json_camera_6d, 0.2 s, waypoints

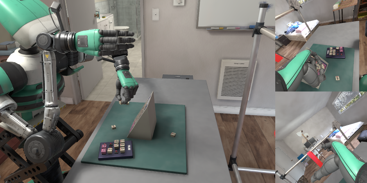R -52 -173 679, 85 -14 52, 53 20 -82, 96, tips 15 -12 123, 21 106 124, 4 106 125, -13 107 122, -28 104 102. L -66 48 906, -18 94 30, -57 -35 75, 5, tips 17 -32 107, 19 -60 109, 6 -44 65, -10 -42 57, -21 -41 52. Camera 575, -4 -90 -43
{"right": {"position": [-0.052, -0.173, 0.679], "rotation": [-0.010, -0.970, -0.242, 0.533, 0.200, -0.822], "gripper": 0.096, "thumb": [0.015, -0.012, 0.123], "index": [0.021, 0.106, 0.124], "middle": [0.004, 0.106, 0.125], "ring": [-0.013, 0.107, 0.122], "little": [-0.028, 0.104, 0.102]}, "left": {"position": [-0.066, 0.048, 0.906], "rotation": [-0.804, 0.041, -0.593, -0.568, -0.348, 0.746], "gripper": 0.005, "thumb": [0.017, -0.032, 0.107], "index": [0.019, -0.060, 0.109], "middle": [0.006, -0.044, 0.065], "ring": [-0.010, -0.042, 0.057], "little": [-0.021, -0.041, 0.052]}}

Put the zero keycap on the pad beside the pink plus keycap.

{"right": {"position": [-0.052, -0.172, 0.678], "rotation": [-0.009, -0.970, -0.243, 0.533, 0.200, -0.822], "gripper": 0.096, "thumb": [0.015, -0.012, 0.123], "index": [0.021, 0.106, 0.124], "middle": [0.004, 0.106, 0.125], "ring": [-0.013, 0.107, 0.122], "little": [-0.028, 0.104, 0.102]}, "left": {"position": [-0.085, 0.065, 0.873], "rotation": [-0.696, 0.093, -0.712, -0.702, -0.296, 0.648], "gripper": 0.000, "thumb": [0.017, -0.036, 0.105], "index": [0.019, -0.055, 0.106], "middle": [0.006, -0.044, 0.065], "ring": [-0.011, -0.042, 0.058], "little": [-0.021, -0.041, 0.052]}}
